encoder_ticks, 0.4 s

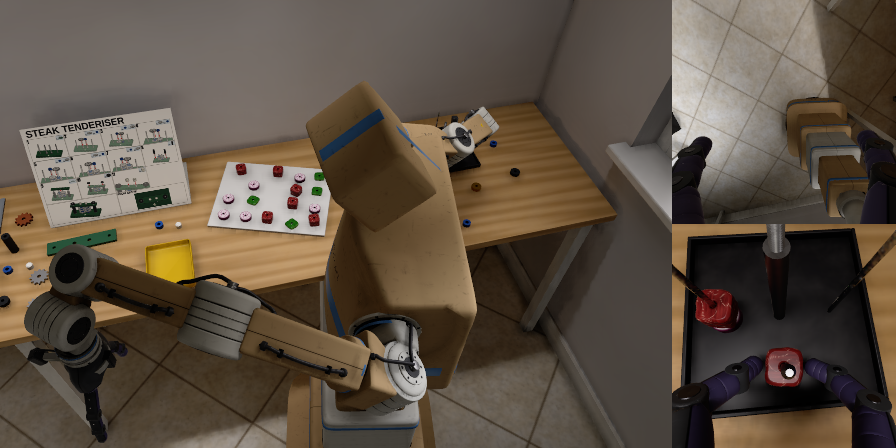R joints -57 20 99 37 -56 -12 126, -296 -708 43, 5 -47 -88, -99 -11 0, 37, tips 0 -27 146, 0 26 146. L joints 130 1 -148 47 -84 65 -152, 481 256 421, 0 0 -100, 0 -100 0, 126, tips 0 75 146, 0 -74 147. Torso joints 591. Base. Camera 124 649 1336, -2 -64 -77, -100 2 1
1400,2271,3172,2474,1416,1917,3480,37,0,-27,146,0,26,146,3523,2055,370,2585,1095,2787,323,126,0,75,146,0,-74,147,591,0,0,2048

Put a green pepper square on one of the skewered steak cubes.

1355,2230,3231,2623,1324,1859,3584,37,0,-27,146,0,26,146,3523,2055,370,2585,1095,2787,323,126,0,75,146,0,-74,147,591,0,0,2048
